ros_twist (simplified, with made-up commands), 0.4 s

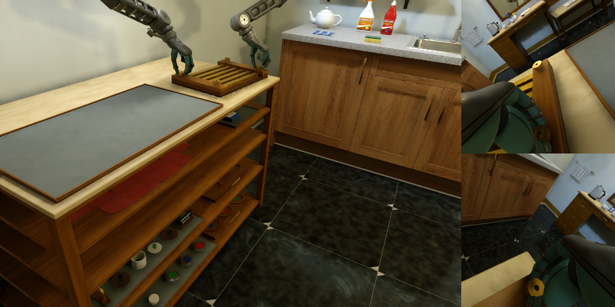R 87 -239 882, 1 -1 -100, -64 -77 0, 22, tips 14 27 124, 25 64 126, 6 64 125, -10 41 59. L 164 141 883, -1 0 -100, 82 58 -1, 21, tips 16 -28 125, 24 -63 125, 7 -65 125, -10 -41 59. Base. Camera -1090 826 1295, 68 -53 -50, -59 -80 5

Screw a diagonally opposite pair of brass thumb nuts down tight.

right_twist: {linear: {x: 0.001, y: 0.000, z: 0.000}, angular: {x: 0.02, y: -0.02, z: -1.90}}
right_gripper: {position: 0.007}
right_thumb: {thumb_x: 0.001, thumb_y: 0.002, thumb_z: -0.002}
right_index: {index_x: 0.000, index_y: -0.002, index_z: 0.000}
right_middle: {middle_x: 0.000, middle_y: 0.000, middle_z: 0.000}
right_ring: {ring_x: 0.000, ring_y: 0.002, ring_z: -0.005}
left_twist: {linear: {x: 0.000, y: 0.001, z: 0.001}, angular: {x: -0.01, y: 0.00, z: -1.89}}
left_gripper: {position: 0.006}
left_thumb: {thumb_x: 0.000, thumb_y: 0.000, thumb_z: 0.000}
left_index: {index_x: 0.000, index_y: 0.000, index_z: 0.000}
left_middle: {middle_x: 0.000, middle_y: 0.000, middle_z: 0.000}
left_ring: {ring_x: 0.000, ring_y: -0.002, ring_z: -0.004}
cmd_vel: {linear: {x: 0.000, y: 0.000}, angular: {z: 0.000}}
